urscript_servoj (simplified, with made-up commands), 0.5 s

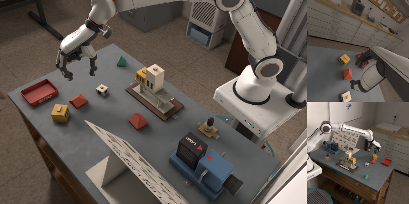R joints 38 34 71 6 50 -35, 698 -399 160, 1 10 -100, 92 -40 -3, 65, tips 21 23 177, 34 109 178, 9 109 178, -14 57 94, -30 55 84. Torso joints 429. Camera 964 373 849, -44 -52 -73, -80 60 6
servoj([0.6585, 0.5899, 1.2447, 0.0980, 0.8647, -0.6194])
rq_move(134)
set_thumb([0.021, 0.023, 0.177])
set_index([0.034, 0.109, 0.178])
set_middle([0.009, 0.109, 0.178])
set_ring([-0.014, 0.057, 0.094])
set_little([-0.030, 0.055, 0.084])
set_torso([0.429])

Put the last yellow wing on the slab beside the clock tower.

servoj([0.4737, 0.8318, 0.9109, -0.3373, 0.8957, -0.0287])
